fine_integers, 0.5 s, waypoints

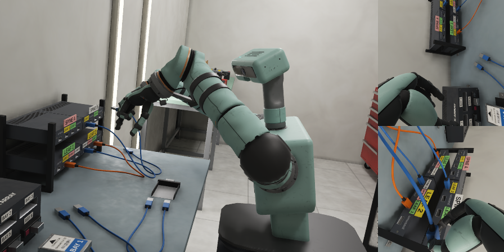R 653 -348 203, 63 -32 -71, 45 89 -1, 6, tips 13 25 104, 14 52 105, 5 37 53. L 445 343 314, 28 41 -87, -82 57 0, 26, tips 13 -13 105, 13 -66 106, 5 -37 62. Base. Camera 204 1256 561, 10 -97 -23, -98 -13 11
65258,-34798,20266,5459,23046,-2348,636,1278,2549,10395,1418,5150,10494,542,3739,5310,44523,34340,31399,-12355,23571,3325,2601,1258,-1263,10462,1298,-6558,10559,547,-3691,6235,0,0,0

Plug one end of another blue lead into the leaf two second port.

64119,-24520,18633,2503,23497,-1149,0,1484,4082,9846,1587,3716,9933,543,3741,5301,44549,34348,31391,-12359,23578,3301,2516,1238,-1331,10506,1274,-6535,10568,549,-3700,6234,1,11,1
